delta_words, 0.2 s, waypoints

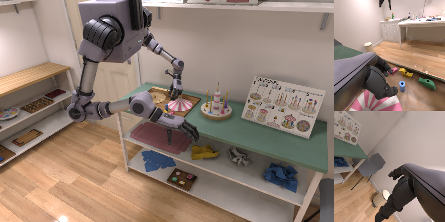R 45 579 719, 32 92 -21, 93 -35 -11, 96, tips 15 -12 123, 26 105 124, 5 106 125, -16 106 122, -40 102 103. L 3 773 1457, -41 90 -14, -32 0 95, 38, tips 15 -20 125, 23 -73 126, 5 -73 126, -11 -40 66, -27 -37 59. Base. Camera 885, -2 52 85, 100 4 0

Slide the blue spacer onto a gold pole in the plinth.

R right 0 tipaway 0t500500500i500500500m500500500r500500500 L left 11 down 16 near 4 cw 5 tipleft 1t500500500i500500500r500500500l500500500 B500500500
